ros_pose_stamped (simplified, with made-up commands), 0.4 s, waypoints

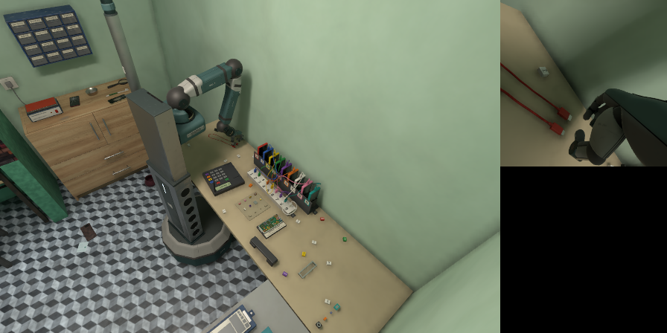R 411 -53 39, 0 -14 -99, 100 1 0, 13, tips 18 27 106, 17 67 108, 6 43 75. Base. Camera -541 -1028 1249, 51 46 -73, 68 -73 1
pose: {position: {x: 0.4114, y: -0.0528, z: 0.0389}, orientation: {x: 0.701, y: 0.709, z: -0.048, w: 0.050}}
gripper: {position: 0.0126}
thumb: {thumb_x: 0.0176, thumb_y: 0.0274, thumb_z: 0.1062}
index: {index_x: 0.0175, index_y: 0.0668, index_z: 0.1078}
middle: {middle_x: 0.0065, middle_y: 0.0431, middle_z: 0.0746}
base: {forward: 0.0000, left: 0.0000, turn_left: 0.000}

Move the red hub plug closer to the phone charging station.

pose: {position: {x: 0.4197, y: -0.0393, z: 0.0257}, orientation: {x: 0.715, y: 0.698, z: -0.028, w: 0.030}}
gripper: {position: 0.0165}
thumb: {thumb_x: 0.0166, thumb_y: 0.0244, thumb_z: 0.1062}
index: {index_x: 0.0165, index_y: 0.0688, index_z: 0.1078}
middle: {middle_x: 0.0065, middle_y: 0.0431, middle_z: 0.0747}
base: {forward: 0.0001, left: 0.0000, turn_left: 0.000}
